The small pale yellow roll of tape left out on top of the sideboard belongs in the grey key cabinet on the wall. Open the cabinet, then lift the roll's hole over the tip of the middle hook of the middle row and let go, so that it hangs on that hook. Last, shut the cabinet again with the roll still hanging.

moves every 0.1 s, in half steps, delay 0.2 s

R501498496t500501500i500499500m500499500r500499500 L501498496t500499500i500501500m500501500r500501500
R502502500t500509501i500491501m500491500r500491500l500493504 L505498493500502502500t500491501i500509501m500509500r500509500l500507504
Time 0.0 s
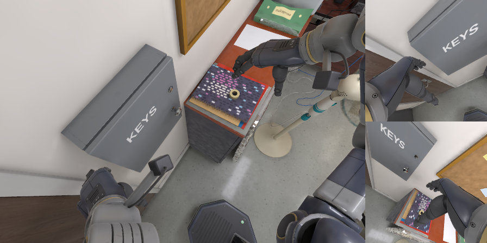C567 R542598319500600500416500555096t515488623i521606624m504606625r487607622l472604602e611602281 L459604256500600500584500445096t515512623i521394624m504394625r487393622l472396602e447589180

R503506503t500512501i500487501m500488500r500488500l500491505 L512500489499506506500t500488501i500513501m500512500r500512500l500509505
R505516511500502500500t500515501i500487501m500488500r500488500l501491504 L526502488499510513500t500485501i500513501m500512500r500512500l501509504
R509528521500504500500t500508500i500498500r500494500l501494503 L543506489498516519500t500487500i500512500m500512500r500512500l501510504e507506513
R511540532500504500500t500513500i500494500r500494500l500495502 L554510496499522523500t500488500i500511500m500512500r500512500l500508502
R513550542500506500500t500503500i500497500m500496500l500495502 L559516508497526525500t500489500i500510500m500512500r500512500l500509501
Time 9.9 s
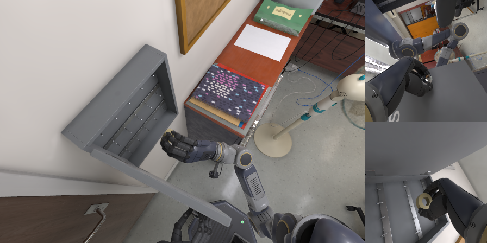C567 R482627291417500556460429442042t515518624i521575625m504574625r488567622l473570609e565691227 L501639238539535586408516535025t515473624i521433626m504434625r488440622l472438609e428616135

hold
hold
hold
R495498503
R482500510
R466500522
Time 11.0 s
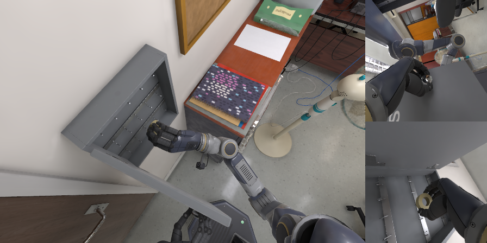C567 R467628301417501556460429442042t515518624i522575626m504575625r488567622l473570609e567688246 L501639238539535586408516535025t515473624i521433626m504434625r488440622l472438609e428616135

R475498516t502533490i499480495
R484496510t501525494i499484496m501490497
R488496509t501523495i499485497
R489498506t501522495
R493500504i499486497m501491497
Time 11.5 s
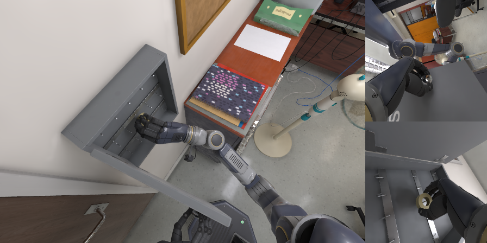C567 R459627306417500556460429442042t515518624i521575626m504575625r488567622l473570609e564685255 L501639238539535586408516535025t515473624i521433626m504434625r488440622l472438609e429615134

R494500501m501491498
R498502500t501524495i499485497
R503504497t501526494i499484497m501490498
R503504497t502527493i499483496m501490497
hold
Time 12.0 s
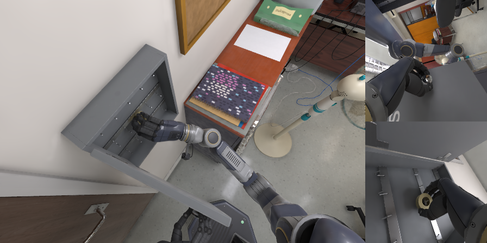C567 R458629307417500556460429442042t515518624i521575626m504574626r488567622l473570609e563685255 L501639238538535586408516535025t515473624i521433626m504434625r488440622l472438609e429615134

hold
Rt501514498i499492499m501495499
R502500498t500499500i500500501m500500501
Rt500498500i500501500m500501500r500502500l500502500
Rt500497500i500502500m500502500r500503500l500503500
Rt500497500i500503499m500503499r500505500l500505500
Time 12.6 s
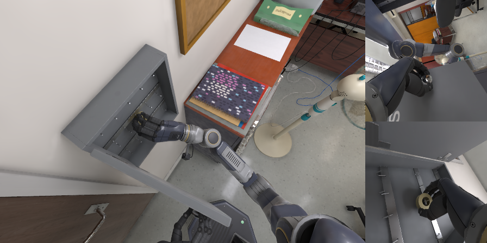C567 R458629307417500556460429442045t515516624i521577626m504576626r488567622l473570609e563685255 L501639238538535586408516535025t515473624i521433626m504434625r488440622l472438609e429615135

Rt500493500i500507500m500507500r500512500l500512500
Rt500492500i500508500m500509500r500514500l500515500
Rt501495500m500506500r500512500
hold
Rl500501500
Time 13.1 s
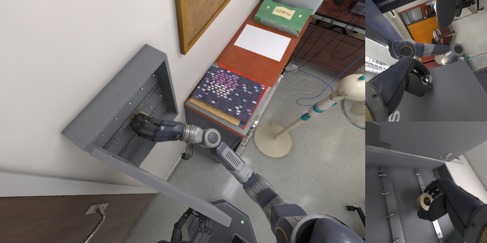C567 R457629307417500556460429442061t514508624i521585626m504585626r488582622l472586609e563685255 L501639238539535586408516535025t515473624i521433626m504434625r488440622l472438609e429616134

Rl500501500
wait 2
R512498491
R523498485
R534496478e516508478
R545496474e519510467
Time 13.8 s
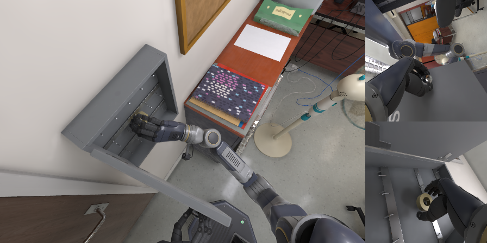C567 R459629306417500556460429442064t515507624i521586626m504586626r488586622l472589609e564686253 L501639238539535586408516535025t515473624i521433626m504434625r488440622l472438609e429615134

R567496471e517514447
R588496472500502500500e511516430 L507498496
R599494486500506500500 L511498504500496500500
R603494502500508500500 L517498513500492500500
R601494521500512500500 L525498529502484500500
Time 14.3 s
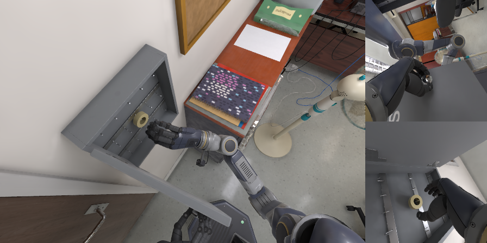C567 R476629300418500558459429442064t515507624i521586626m504586626r488586622l472589609e567690236 L501639238538534586408516534025t515473624i521433626m504434625r488440622l472438609e428615135

R598494536500514500500 L533498548502476500500
R594496547500516500500 L536498562500470500500
R592496554500518500500 L536498570500466500500
R587496559500518500500 L530498573500464500500
R582496564500518500500 L525498574500464500500
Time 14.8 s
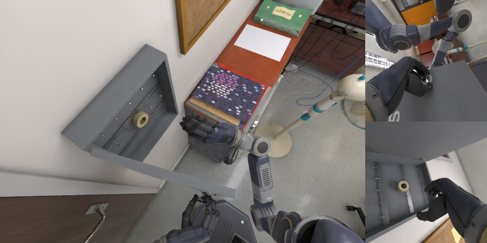C567 R503627309427500568452429448064t515507624i521586626m504586626r488586622l472589609e567690232 L507639251519535592402516514025t515473624i521433626m504434625r488440622l472438609e429612148

R578496565500518500500e528492535 L519498576502464500500
R576498567500516500500e532490536 L513498577502464500500
R569498563500514500500e529488537 L507498576500464500500
R560498557500510500500e524488536 L503498577500464500500
R544498540500508500500e518490527 L496498577502464502500
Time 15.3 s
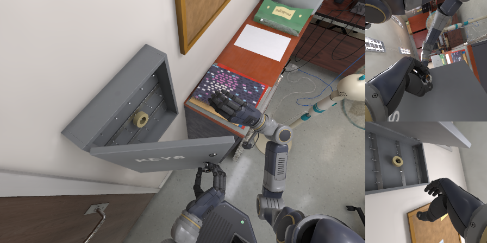C567 R525627329438500579444429456064t515507624i521586626m504586626r488586622l472589609e574688242 L510639273487535593403516480025t515473624i521433626m504434625r488440622l472438609e437603171

R525498521 L490498576502464502500
R512498508 L483498573500464500500
L479496572500464500500
L473496572502464500500
L468498570502464502500
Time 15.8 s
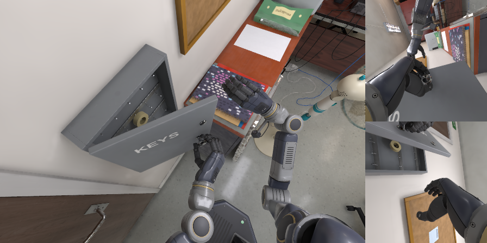C567 R534627337442500581442429459064t515507624i521586626m504586626r488586622l472589609e577686246 L505639294456535583416516449025t515473624i521433626m504434625r488440622l472438609e452598190

L465498565500466502500e557506547
L464496559500468500500e556506541
L466496549502472500500e549514534
L469498537502476502500e541514526
L475498528500482502500e533510519
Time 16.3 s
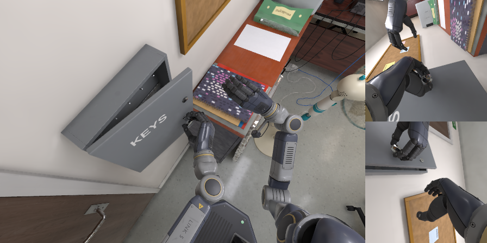C567 R534627337442501581442429459064t515507624i521586626m504586626r488586622l472589609e577686246 L494639312432535564437516424025t515473624i521433626m504434625r488440622l472438609e466600202

L483496518500488500500e524512515
L490496510500492500500
L493498506500494502500
L497498503502494502500
L498498502t503468487
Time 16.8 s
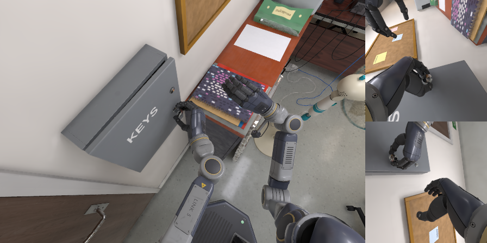C567 R533627337442501581442429459064t515507624i521586626m504586626r488586622l472589609e577686246 L487639319423535554448516416025t515473624i521433626m504433626r488440622l472438609e472603205

L500496500500498500500
hold
hold
hold
hold
